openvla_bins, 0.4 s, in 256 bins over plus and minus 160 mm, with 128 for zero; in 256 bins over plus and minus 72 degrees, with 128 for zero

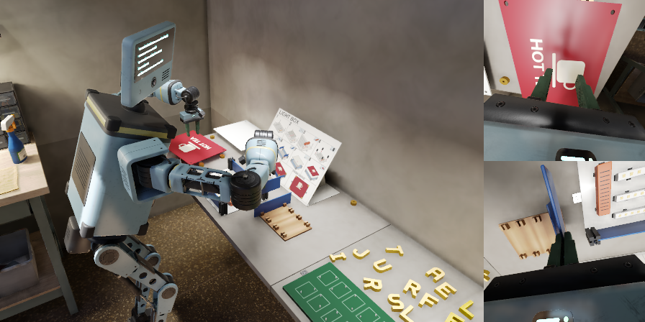R 81 97 1483, -1 86 51, -53 -44 73, 3. L -253 -146 1898, -1 86 52, -85 26 -45, 41. Base. Camera 1842, 1 -86 -51

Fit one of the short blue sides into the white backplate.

83 120 151 128 128 128 0 128 128 128 128 128 128 96 128 128 128
